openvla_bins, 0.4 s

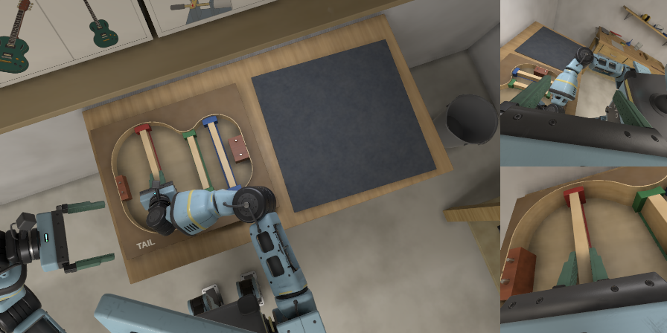R -319 33 1239, -26 -63 73, 94 -33 6, 22. L -317 139 782, 88 -13 45, 32 87 -38, 110. Base. Camera 1271, 0 -17 -99

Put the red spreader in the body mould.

129 127 122 130 127 128 85 128 128 128 128 128 128 255 128 128 128
